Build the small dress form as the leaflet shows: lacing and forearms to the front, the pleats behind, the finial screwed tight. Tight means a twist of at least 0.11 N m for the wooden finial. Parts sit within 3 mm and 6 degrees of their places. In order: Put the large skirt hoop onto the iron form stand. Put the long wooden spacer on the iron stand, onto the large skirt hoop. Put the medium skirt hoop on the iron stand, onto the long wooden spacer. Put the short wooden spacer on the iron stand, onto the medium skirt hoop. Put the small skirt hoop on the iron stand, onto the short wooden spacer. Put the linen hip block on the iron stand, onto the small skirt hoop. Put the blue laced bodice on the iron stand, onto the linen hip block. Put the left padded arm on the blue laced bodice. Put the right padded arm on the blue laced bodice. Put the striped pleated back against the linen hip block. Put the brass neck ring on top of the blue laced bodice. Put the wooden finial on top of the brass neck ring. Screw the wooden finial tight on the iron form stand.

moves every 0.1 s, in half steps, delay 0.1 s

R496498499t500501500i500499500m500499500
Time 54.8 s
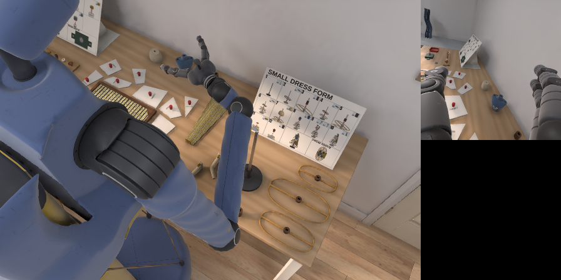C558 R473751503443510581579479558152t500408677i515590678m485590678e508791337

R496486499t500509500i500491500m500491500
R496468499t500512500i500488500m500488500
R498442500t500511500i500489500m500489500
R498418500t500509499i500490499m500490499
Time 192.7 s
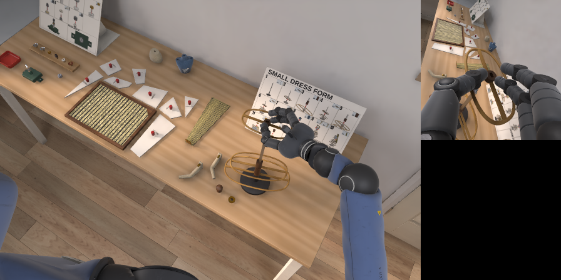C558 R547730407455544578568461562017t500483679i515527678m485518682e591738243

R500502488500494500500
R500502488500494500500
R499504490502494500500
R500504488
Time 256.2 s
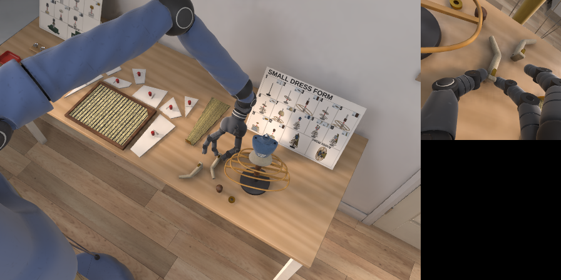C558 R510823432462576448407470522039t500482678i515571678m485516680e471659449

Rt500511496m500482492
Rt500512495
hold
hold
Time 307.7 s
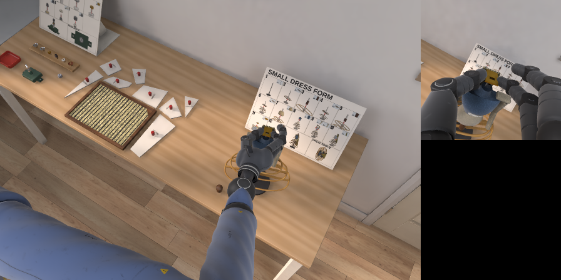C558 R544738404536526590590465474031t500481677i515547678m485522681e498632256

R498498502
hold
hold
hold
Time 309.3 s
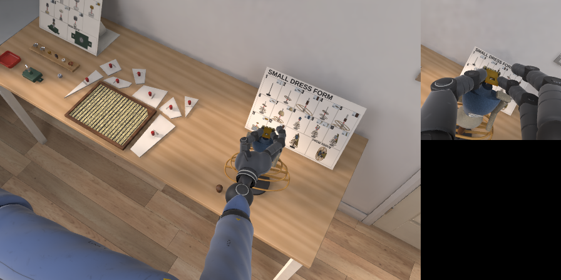C558 R544739403537520591589465472030t500481677i515547678m485522681e498638254

R498496502
hold
hold
hold
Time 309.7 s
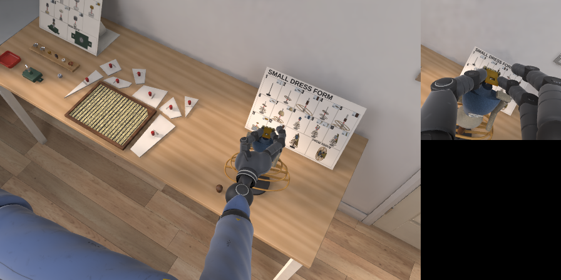C558 R544739403537520591589465472030t500482677i515547678m485522681e498638254

hold
hold
hold
R498494502
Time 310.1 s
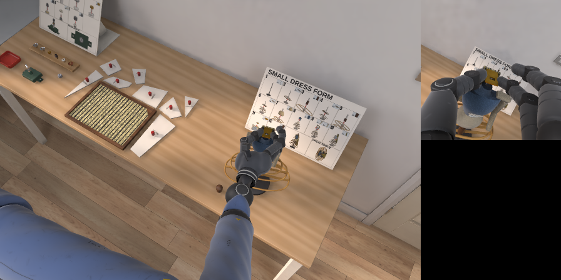C558 R544739403537520591589465472030t500482677i515547678m485522681e498638254

R498492502
R498492504
R497494506
R497496506500502498500
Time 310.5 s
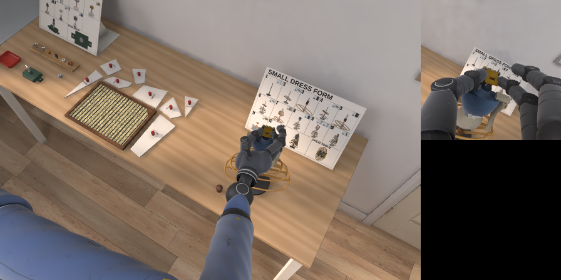C558 R544738403537520591589465472030t500481677i515547678m485522681e498637254

R499496506
R499498506
R497502506
R498504504
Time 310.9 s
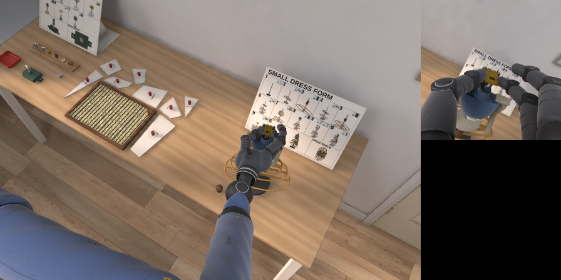C558 R544738404537520591589464471030t500481677i515547678m485522681e499638254

R498504502
R498504500
R496504499
R498496502
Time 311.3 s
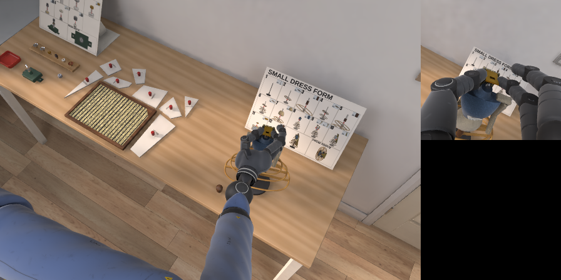C558 R544739404538519591589464471030t500482677i515547678m485522681e499639255

hold
hold
hold
hold
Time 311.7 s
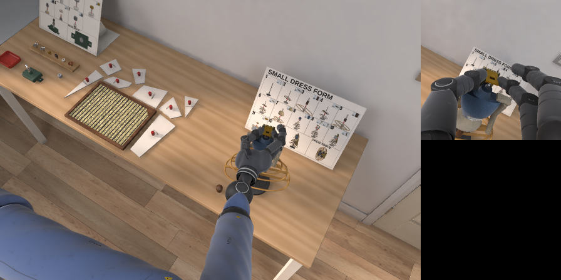C558 R544739404538520591589464471030t500482677i515547678m485522681e499639255

hold
R496494501
R496492499
R494494497502502498500
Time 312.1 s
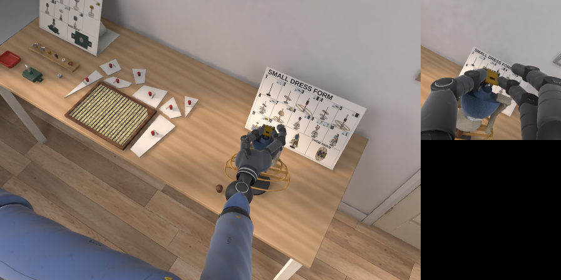C558 R544738404538520591589464471030t500482677i515547678m485522681e499639255

R491496493506504497500
hold
hold
R496498501500500498500
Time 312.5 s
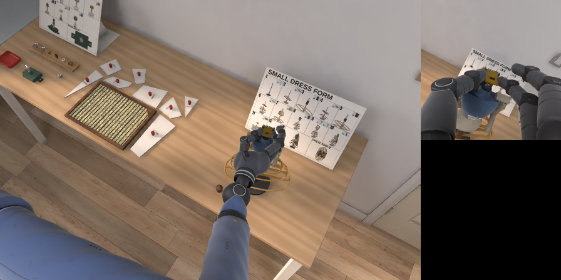C558 R544738403539517590588464468030t500482677i515547678m485522681e498641253

hold
hold
hold
R498496504496498503500
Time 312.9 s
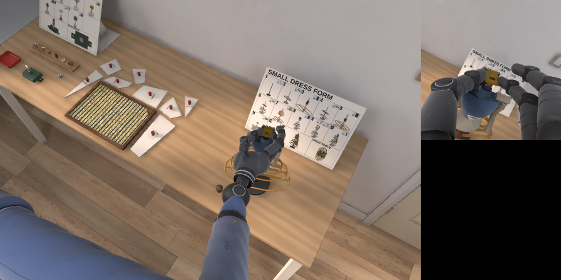C558 R543738403540516590587463468030t500482677i515547678m485522681e498641253

R498496504491498505500
hold
R498498502
R498502502
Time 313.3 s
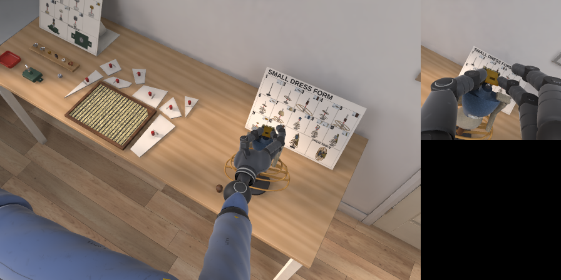C558 R543738403538520590589464470030t500482677i515547678m485522681e498637254

R498504502
R496504501
R496504501
R496504501
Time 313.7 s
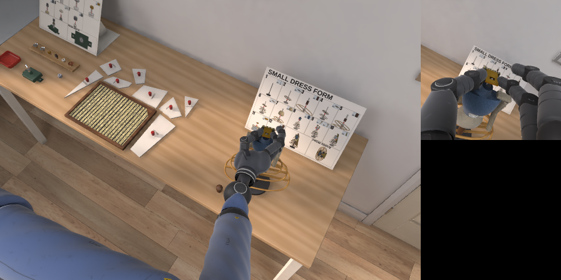C558 R544739403538521590589464470030t500482677i515547678m485522681e498638254

R498504502
R498504502
R498506502
R498506502
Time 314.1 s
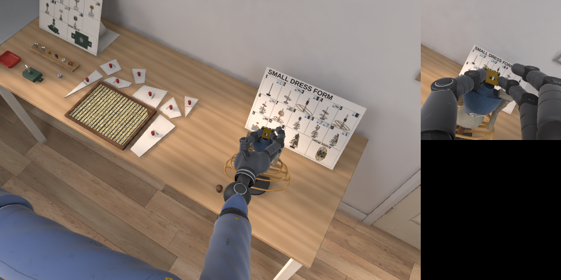C558 R543741404538520590589464470030t500482677i515547678m485522681e499639254

R498508500
R498508500
R498506500
R496506501
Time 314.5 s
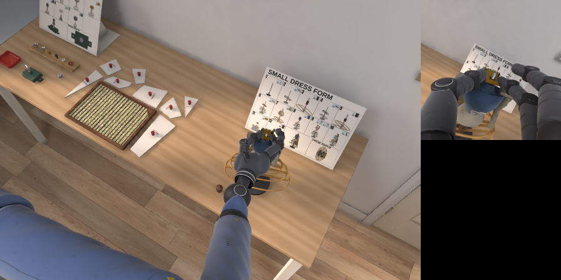C558 R544743403538520590589464470030t500482677i515547678m485522681e499641255

R496506501
hold
hold
Rt500501500
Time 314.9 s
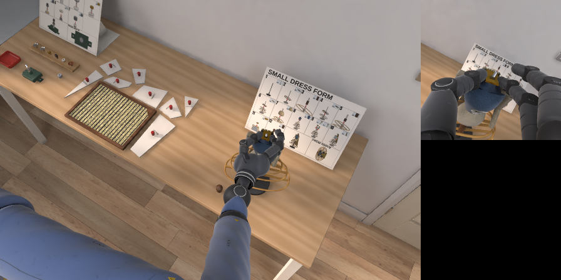C558 R544744403538520590589464470030t500482677i515547678m485522681e500642255

Rt500493500m500512500
Rt500488499
Rt500487498
Rt500485499m500512500
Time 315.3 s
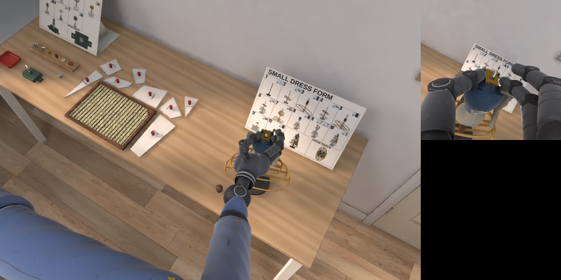C558 R544744403538520590589464470039t500477675i515547678m485530681e500642255

R496502501t500485501m500504500
Rt500489504m500501500
Rt500495505m500498500
Rt500496505m500498500
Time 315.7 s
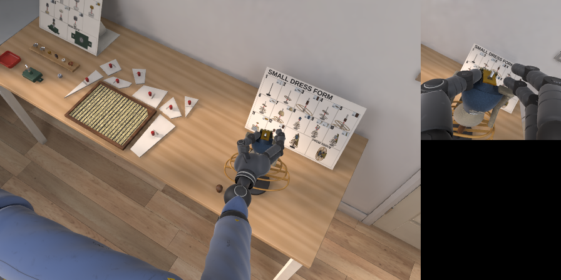C558 R544743403539520590589465470048t500471675i515547678m485536681e500642255

hold
hold
hold
hold
R496490501
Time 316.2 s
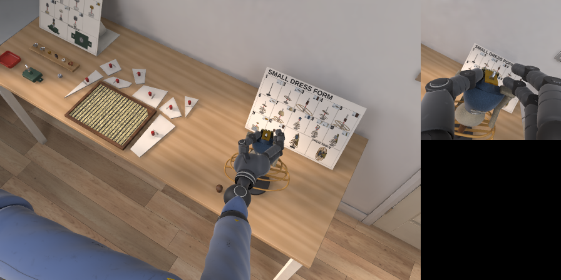C558 R544743403538520590589465470045t500474677i515547678m485535681e500642255

R494472499
R493448495t500495502
R491430489m500500499
R486420480m500501498e479438479
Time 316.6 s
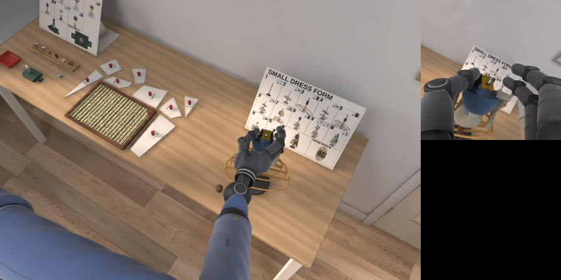C558 R543737402539521590589464470051t500467679i515547678m485535681e498638253

R485420474m500502497
R487430478
R490444485
R495468491
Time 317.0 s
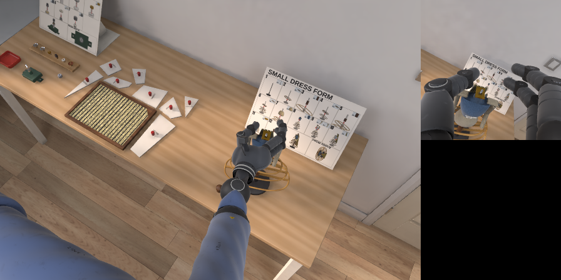C558 R541722397539521590588464470052t500467680i515547678m485536679e492624247

hold
hold
hold
hold
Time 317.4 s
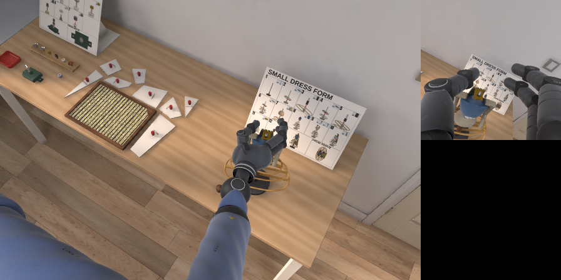C558 R541719397538521590589464470052t500467680i515547678m485536678e490621245

Rt500491502i500506502m500508502
Rt500475503i500520503m500525504
Rt500455501i500529503m500537503
Rt500450495i500536498m500545497
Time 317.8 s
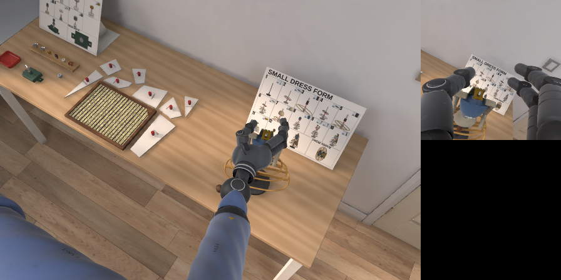C558 R541719397538520590589464470080t500452683i515559681m485551682e490621245

Rt500467495i500526497m500532496
Rt500481495m500519496
R496496501t500492497
hold
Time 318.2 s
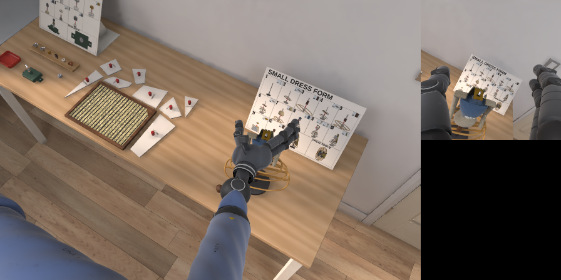C558 R541719397538520590589464470152t500409678i515589678m485589679e490621245

R496498501498498500500t500504499i500496500m500497500
R496504499497494496500t500512500i500489500m500488500
R494508497493488489500t500512500i500489500
R493516495488482482500t500511499i500490499m500490499
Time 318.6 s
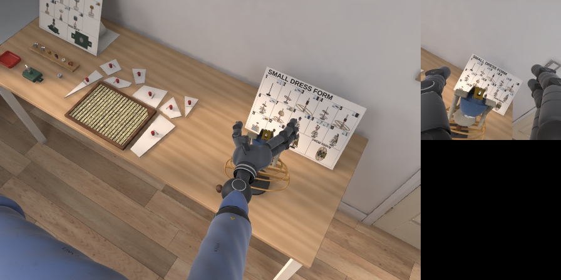C558 R541720396536521591589462473144t500416677i515582679m485582679e490621246

R493520493487478478500t500508499i500490499m500490499
R493522493485474474500t500506500i500489500m500489500
R491522493485474474500t500506500i500488500m500489500
R491522491485474474500t500506500i500488500m500488500
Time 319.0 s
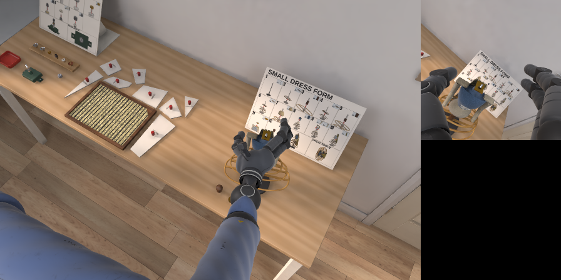C558 R539725395524526594583444495119t500427677i515568678m485568678e491616251

R489522491485474474500t500507500i500489500m500489500
R489524491485472474500t500508500i500488500m500488500e516484546
R489524493487472476500t500508500i500488500m500488500
R491526493487472476500t500509500i500488499m500488499
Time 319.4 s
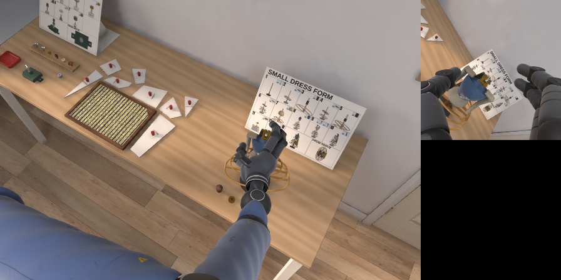C558 R537730393512532594572432514099t500434677i515556678m485556678e493613256

R489526491487472476500t500509500i500488493m500488493
R487526490487472474500t500509500i500488487m500488488
R487528488487472474500t500509500i500487484m500487484
R487530490487472476500t500510498i500489488m500489488
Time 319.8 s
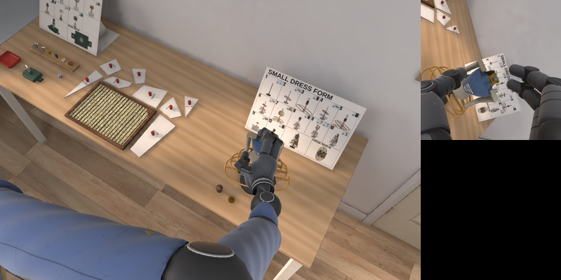C558 R535736390500539592553422533072t500445677i515539669m485540670e495609264

R487530490487472476500t500512491i500497494m500497493
R487530490487472476500t500512487i500498498m500498498
R487532490487472474500t500512484i500499499m500498499
R485534490487472474500t500511492m500498500
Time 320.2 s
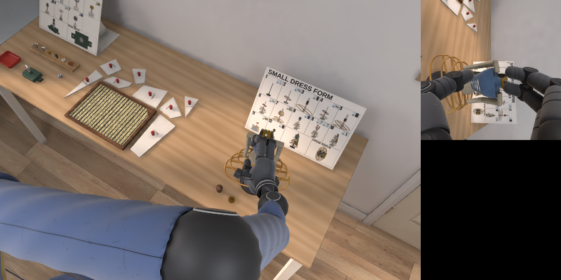C558 R533743388489548587531418549050t500460667i515532660m485533660e497606274

R483536490487472476500t500507501i500493498m500493498
R485538488487472476500t500497503i500499500m500499500e515498573
R485540490487472476500t500499497
R483542490485472476500t500500495
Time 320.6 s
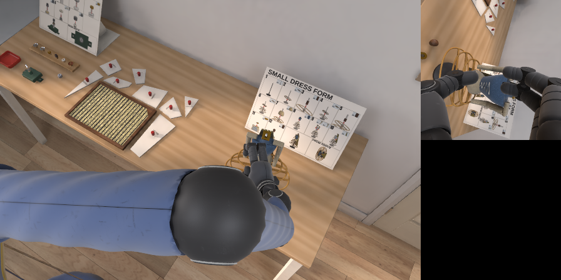C558 R530752385482558579505420560040t500466663i515528659m485528659e499603286

R483544490485472474500t500501497
R483544490485472474500t500504498i500495498m500495498
R483548492485474474500t500501499i500501500m500501500
R483550492485474474500
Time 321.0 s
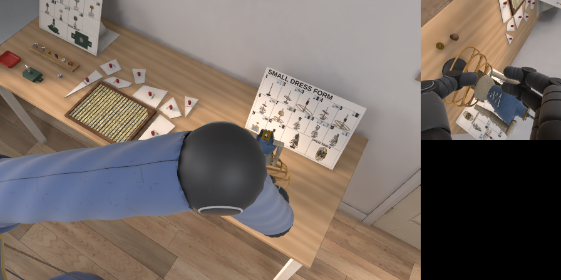C558 R527763382479571568475429566037t500468658i515528659m485528659e500600304

R483554494485474474500
R485556494485474474500i500501501
R484558496483474474500
R486558498483476474500
